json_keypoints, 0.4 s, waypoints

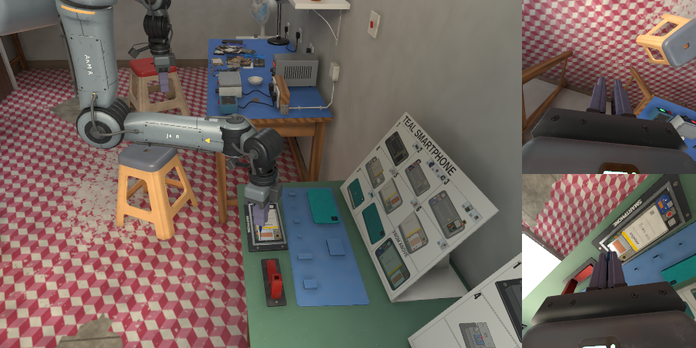R 187 -526 86, 0 0 -100, 99 16 0, 7. L 456 70 192, -1 0 -100, 62 79 -1, 15. Base. Camera -405 -905 721, 68 44 -58, 56 -83 3
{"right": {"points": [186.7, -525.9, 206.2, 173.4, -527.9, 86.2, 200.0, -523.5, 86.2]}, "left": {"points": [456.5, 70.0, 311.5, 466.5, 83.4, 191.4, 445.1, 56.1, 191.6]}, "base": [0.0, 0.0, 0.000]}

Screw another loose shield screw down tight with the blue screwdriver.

{"right": {"points": [187.2, -524.6, 202.1, 179.1, -518.1, 82.2, 194.6, -530.7, 82.1]}, "left": {"points": [456.0, 70.6, 311.4, 465.9, 84.1, 191.3, 444.5, 56.7, 191.5]}}
